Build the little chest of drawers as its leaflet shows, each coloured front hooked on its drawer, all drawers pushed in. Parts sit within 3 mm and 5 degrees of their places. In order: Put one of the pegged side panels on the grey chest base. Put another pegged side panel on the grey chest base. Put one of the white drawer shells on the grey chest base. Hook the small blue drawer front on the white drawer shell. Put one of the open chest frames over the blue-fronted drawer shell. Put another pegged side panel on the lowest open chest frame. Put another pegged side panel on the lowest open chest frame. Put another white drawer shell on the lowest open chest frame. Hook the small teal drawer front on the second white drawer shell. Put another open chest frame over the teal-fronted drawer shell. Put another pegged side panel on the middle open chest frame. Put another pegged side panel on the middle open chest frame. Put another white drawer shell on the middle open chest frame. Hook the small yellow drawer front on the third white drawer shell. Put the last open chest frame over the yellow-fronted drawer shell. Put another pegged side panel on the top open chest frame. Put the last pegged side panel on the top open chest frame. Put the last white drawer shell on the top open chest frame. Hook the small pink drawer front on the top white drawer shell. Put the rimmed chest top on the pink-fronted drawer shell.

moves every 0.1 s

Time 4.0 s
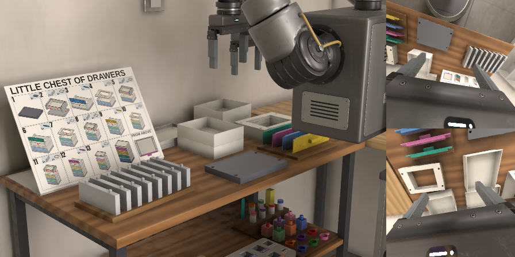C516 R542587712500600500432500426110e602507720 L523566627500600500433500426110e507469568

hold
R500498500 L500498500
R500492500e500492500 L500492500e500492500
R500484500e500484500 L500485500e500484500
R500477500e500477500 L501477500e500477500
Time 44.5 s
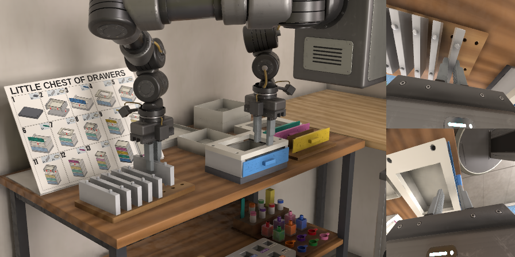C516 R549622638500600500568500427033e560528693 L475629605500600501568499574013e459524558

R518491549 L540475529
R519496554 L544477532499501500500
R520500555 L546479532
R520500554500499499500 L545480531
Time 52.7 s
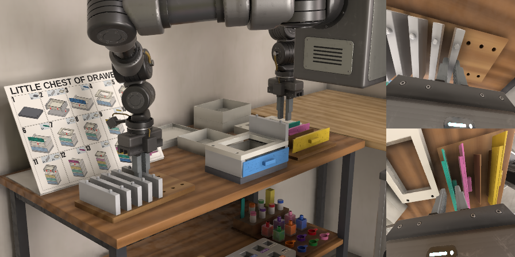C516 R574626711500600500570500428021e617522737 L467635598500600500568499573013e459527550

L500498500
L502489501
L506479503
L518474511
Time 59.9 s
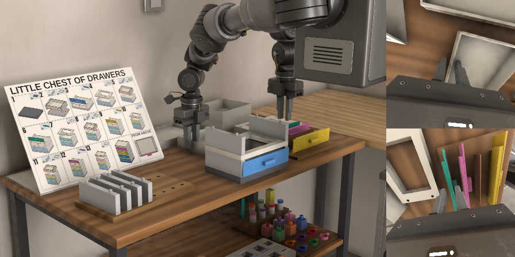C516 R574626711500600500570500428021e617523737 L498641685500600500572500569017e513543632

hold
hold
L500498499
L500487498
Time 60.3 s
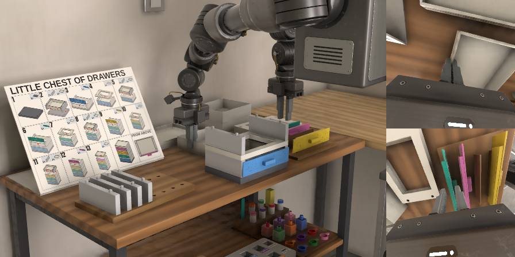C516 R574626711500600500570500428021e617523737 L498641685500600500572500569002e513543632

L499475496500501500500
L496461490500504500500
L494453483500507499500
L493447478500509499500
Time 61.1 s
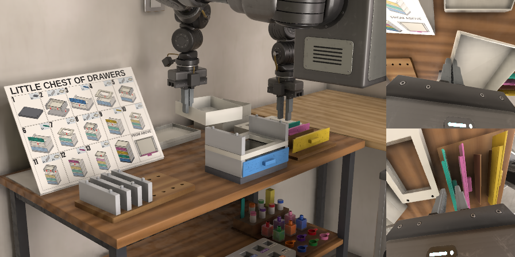C516 R574626711500600500570500428021e617523737 L495608672499600501585500553002e487512617

L502476472499519499500
L506489476499521499500
L508495481500521500500
L512499485500521500500
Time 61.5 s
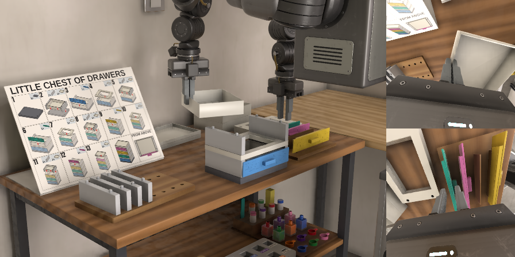C516 R574626711500600500570500428021e617523737 L497601663500600500596500528002e482505610

L514500488500520500500
L518500491499520499500
L520500495499520499500
L522500498500521499500
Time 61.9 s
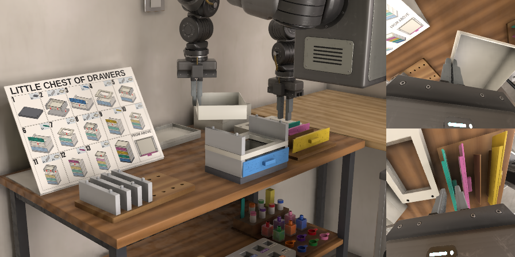C516 R574626711500600500570500428021e617523737 L503601659500600500600500501002e482503609

L523500500500521500500
L525500501500520500500
L526500502500520500500
L526499502500520500500
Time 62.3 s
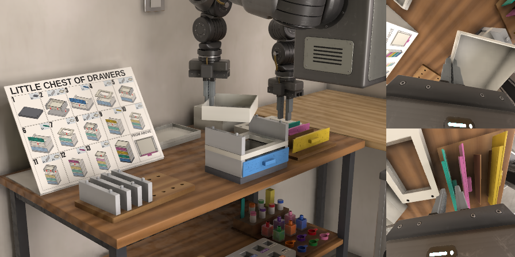C516 R574626711500600500570500428021e617523737 L512601660500600500596500474002e486502613

L526499503500521500500
L526500502500520499500
L526501502500520499500
L525502500500520500500
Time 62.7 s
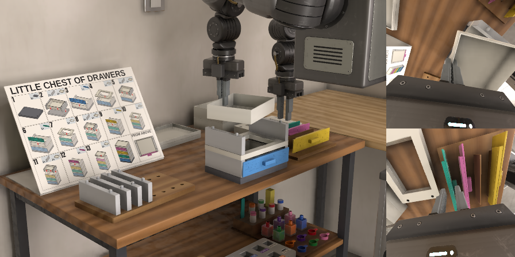C516 R574626711500600500570500428021e617523737 L523601661500600500585500448002e491501618

L522504499500520500500
L518510498500516500500
L512515498500512500500
L507513499
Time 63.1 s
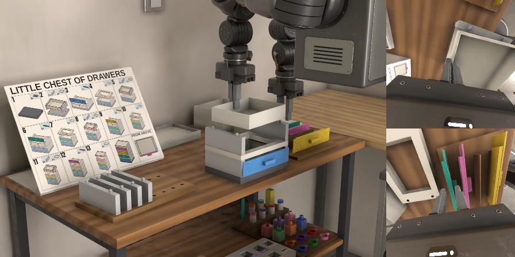C516 R574626711500600500570500428021e617523737 L530605661500600500572500430002e495503622

hold
hold
L500499499500500500500
hold
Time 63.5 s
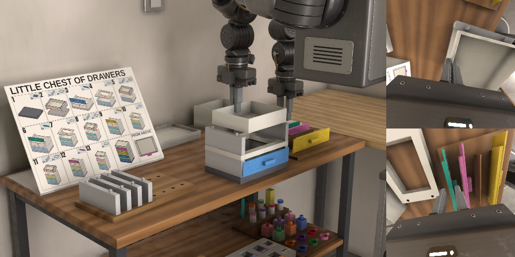C516 R574626711500600500570500428021e617523737 L530606661500600500570500429002e495504623

R500503500 L500501499500501500500
R500508500 L499503500500502500500
R500513500 L499508500500502500500
R500516500 L500514500
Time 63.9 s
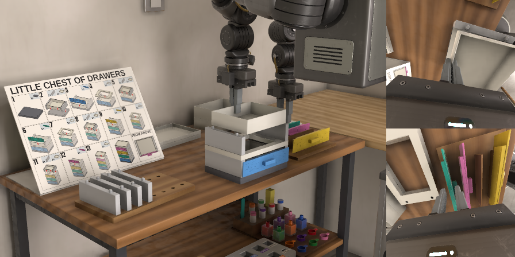C516 R574629711500600500570500428021e617525737 L530608660500600500569500427002e495505623

R500516500 L500520499
R500513500 L500522500
R499508500 L500522500
L501519500
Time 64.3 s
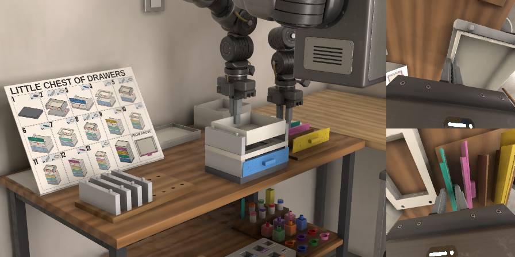C516 R574634711500600500570500428021e616528736 L530616661500600500569500427002e496511624

R500501500 L500515499
L500510499
L500507499
hold
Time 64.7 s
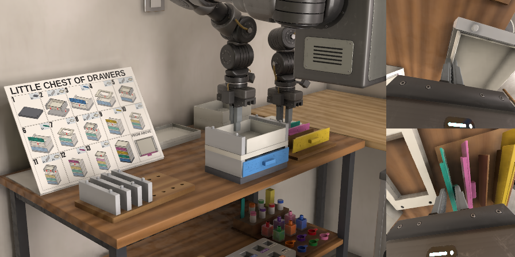C516 R574634712500600500570500428021e616529736 L530621660500600500569500427002e496515625

L500501500
hold
hold
R500500500500500500479 L500501500500501500519
hold
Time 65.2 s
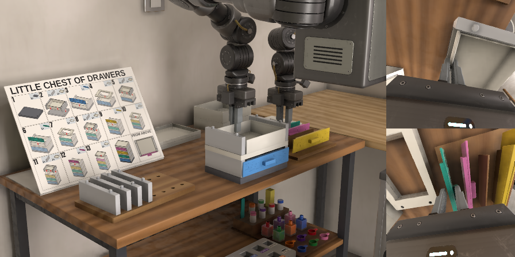C516 R574634712500600500570500428020e616529736 L530621660500600500568500427013e496515625

L500501500500500500500
hold
L500499500
hold
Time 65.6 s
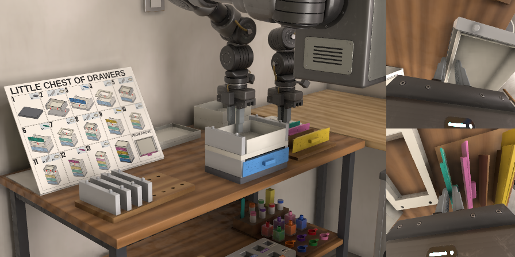C516 R574634712500600500570500428010e616529736 L530621660500600500568500427021e496515625

R500493499 L500493500
R500482499e502485502 L499482499
R499468498e501474502 L494471494500496500500
R499456495 L485467485500490500500
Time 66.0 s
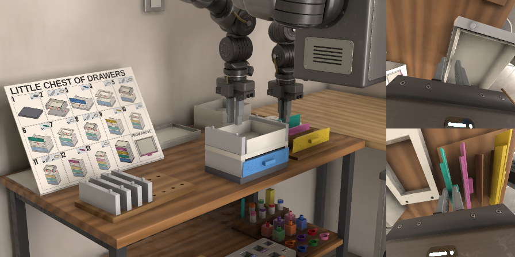C516 R574626711500600500570500428010e617524737 L529613659500600500571500429021e495511623

R497450487 L474471475500483500503
R493450477 L465479466500477500500
R490452469 L460488460500474500500e463488459
R489455464 L458494459500473500500
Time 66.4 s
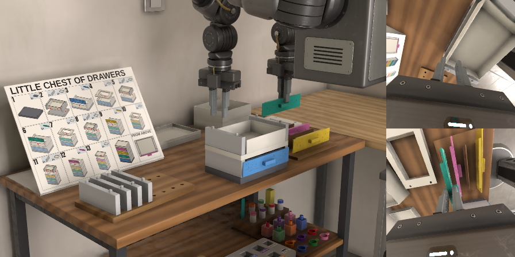C516 R571607702500600500570500428010e614511736 L516606646500600500589500454024e482504610

R488463459500501500500 L457499459499472500500
R487476452e461480483 L458502459499471500500
R486489447e451488476 L459507460500472500500
R484496444499501500500 L459511460500472500500
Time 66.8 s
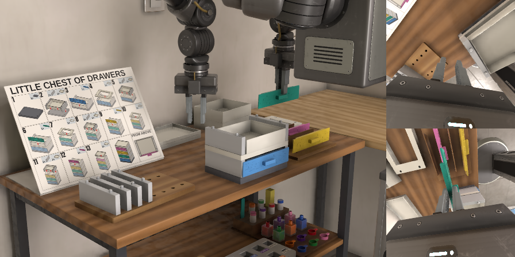C516 R566598683500600501569501428010e600502729 L500607630500600500600500491024e470504591

R484499443 L458515460500473500500
R484500443499501500500 L459516460500473500500e480511450
R485500443 L460516460500473500500e484512451
R485500443500501500500 L460516461500473500500
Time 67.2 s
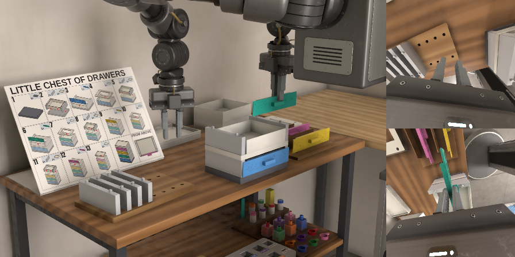C516 R560598661500600500568500427010e580503715 L484613614500600500596500528024e462509572

R485500444 L460516461500473500500e489520448
R484500444500501500500 L460516461500474500500e492522447
R485506449 L461516462500474500500e495516451
R489517459 L464515465500476501500e498511459
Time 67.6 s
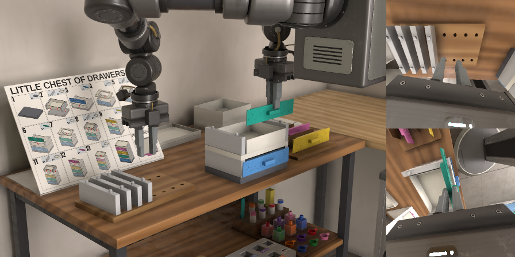C516 R554599640500600501567500426010e563504696 L468620599501600500580499560024e458516551

R494525475 L471514471499480501500
R498527489 L479514480499486501500
R500520499 L487510489500491500500
R500510501 L494506495
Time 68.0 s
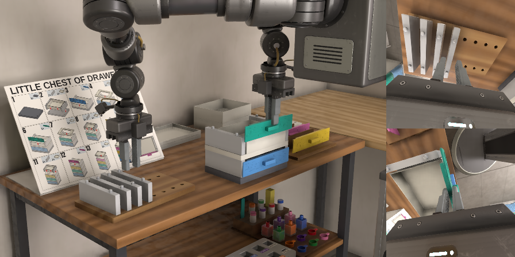C516 R553609635500600500567500426010e558512689 L461625591500600500568500573024e459520542

hold
R500500500500501500500
R501500500
hold
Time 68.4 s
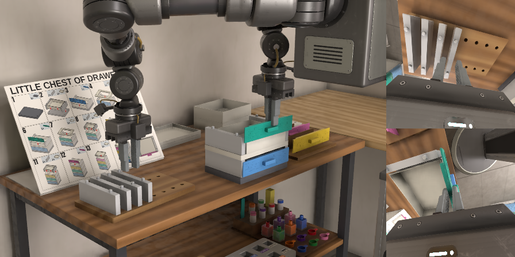C516 R553609635500600500567500425010e558513689 L460625591500600500568500573024e459520541

hold
hold
R499501502500498500500
R497502503
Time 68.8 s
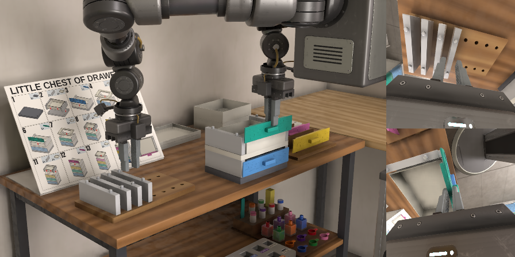C516 R553609636500600500568500426010e558513690 L460625591500600500568500573024e459520541

R497504504500498500500
R498505503
R499509501
R500512500
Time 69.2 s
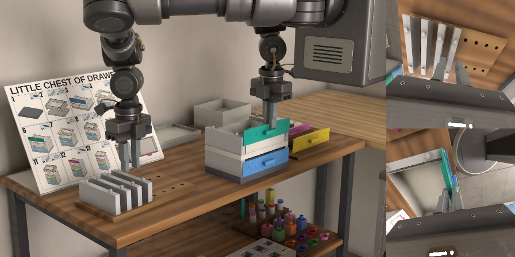C516 R552612637500600500569500427010e558515690 L461625591500600500568500573024e459520541

R500514499
R500513500
R500509500
R500506500
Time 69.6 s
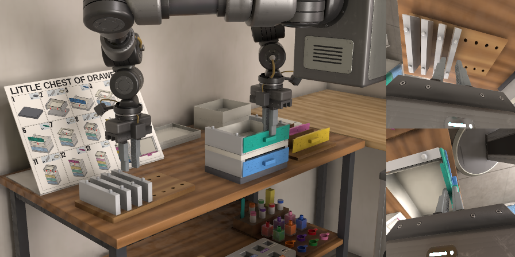C516 R552616637500600500569500427010e558520690 L460625591500600500568500573024e459520541

R500503500
R500502500
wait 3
R501500500500500500512
hold
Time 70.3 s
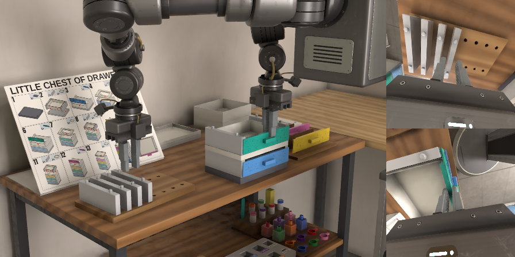C516 R552617637500600500569500427010e558520690 L460625591500600500568500573024e459520541

hold
hold
hold
hold
R500493501
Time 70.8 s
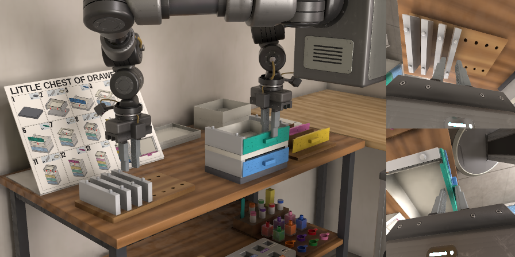C516 R552617637500600500569500427022e558520690 L460625591500600500568500573024e459520541

R500481502e501481501
R503473512500496500526e508473513
R507473527500489500500e518472527
R511480542500484500500e528478539
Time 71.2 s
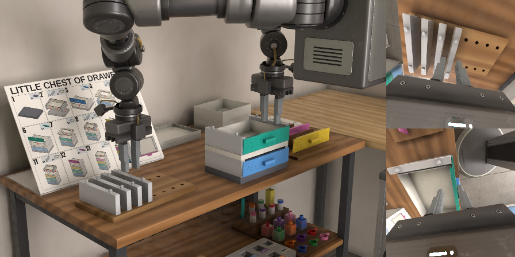C516 R554608643500600500575500434040e561512695 L460625591500600500568500573024e459520541

R513487552500481500500e535483544
R515495555500480500500e540491546
R515499555500479500500e543495544
R513501554500479500500e545497541
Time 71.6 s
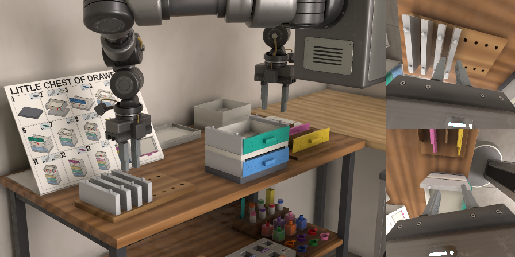C516 R559605665500600500590500456048e576507712 L461625591500600500568500573024e459520541

R513505554500479500500e545499536
R514509554500480500500e546504533
R514513555501480500500
R514516555501479500500
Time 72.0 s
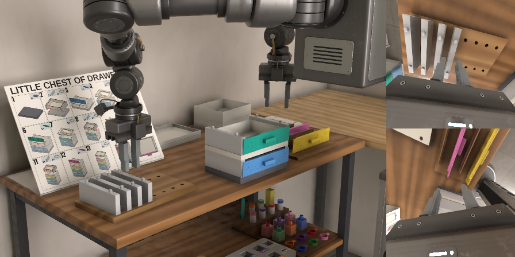C516 R564609686500600500598500482048e594508726 L461625591500600500568500573024e459520541

R514517555501479500500
R514517555500479500500
R514517554500479500500
R514517554500479500500
